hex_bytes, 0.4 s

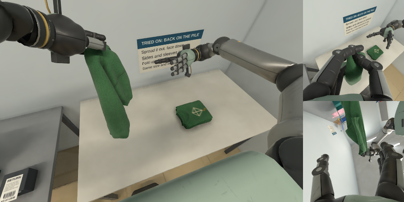R 60 317 472, -90 2 -44, 40 -35 -84, 126, tips 0 -75 145, 23 74 147, 0 74 147, -23 74 147. L -156 174 353, 27 56 78, 95 0 -32, 0, tips 0 4 141, 23 14 139, 0 -11 150, -23 11 141. Base. Head -18 50. Camera 856, 0 77 64, 100 0 0

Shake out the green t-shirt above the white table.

6907F8A3663E8F25A20008008008008008008008008008008008008007FE7FD7FC800800800FEF800800800800800800800800800800800800800800800800800
